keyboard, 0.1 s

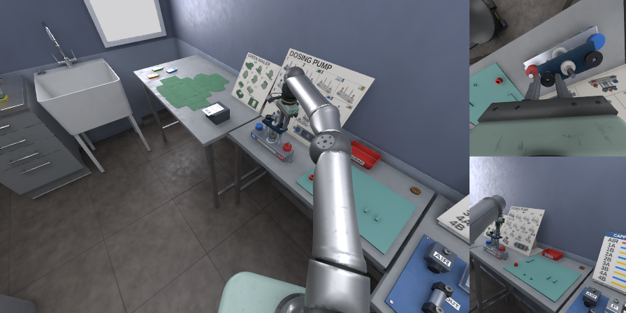R 226 554 709, 0 100 0, -30 0 95, 29. Base. Camera 727, 0 74 67, 100 0 0

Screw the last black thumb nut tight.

> e12 x5
